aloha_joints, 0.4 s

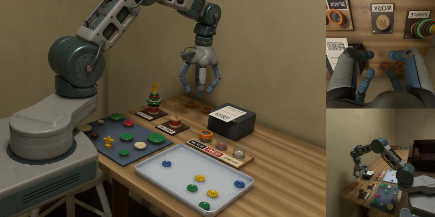R joints -28 33 37 77 4 65 -54, 666 1 121, 0 0 -100, 70 72 -1, 53, tips 0 -36 157, 36 0 157, 0 36 157, -36 0 157. Torso joints 567. Base. Camera -289 -740 560, 67 63 -40, 71 -70 6
[-0.491, 0.573, 0.653, 1.349, 0.077, 1.140, -0.951, 0.33, 0.000, -0.036, 0.157, 0.036, 0.000, 0.157, 0.000, 0.036, 0.157, -0.036, 0.000, 0.157, 0.567, 0.000, 0.000, 0.000]

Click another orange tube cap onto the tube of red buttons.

[-0.417, 0.329, 0.912, 0.936, 0.103, 1.291, -0.802, 0.33, 0.000, -0.035, 0.157, 0.035, 0.000, 0.157, 0.000, 0.036, 0.157, -0.037, 0.000, 0.157, 0.567, 0.000, 0.000, 0.000]
